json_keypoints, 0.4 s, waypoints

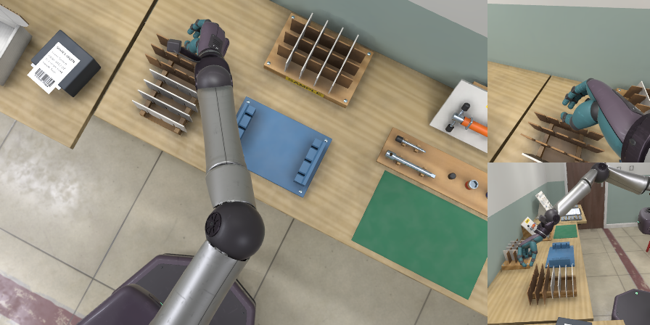R 586 539 145, -23 53 -82, 92 39 0, 13, tips 15 32 124, 23 60 125, 6 61 125, -10 40 66, -21 39 60. Camera 383 78 1389, 8 12 -99, 77 -64 -1
{"arm": {"points": [613.4, 475.4, 242.7, 570.9, 532.7, 144.8, 601.4, 545.8, 144.8], "thumb": [14.9, 32.3, 124.3], "index": [23.3, 60.5, 125.0], "middle": [6.0, 60.5, 125.1], "ring": [-9.7, 40.2, 66.1], "little": [-20.9, 39.5, 59.5]}}

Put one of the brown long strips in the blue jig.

{"arm": {"points": [607.7, 472.2, 180.7, 565.4, 529.4, 82.6, 596.1, 542.3, 82.5], "thumb": [14.7, 32.1, 123.8], "index": [23.3, 60.6, 125.1], "middle": [6.0, 60.7, 125.2], "little": [-20.6, 39.5, 59.6]}}
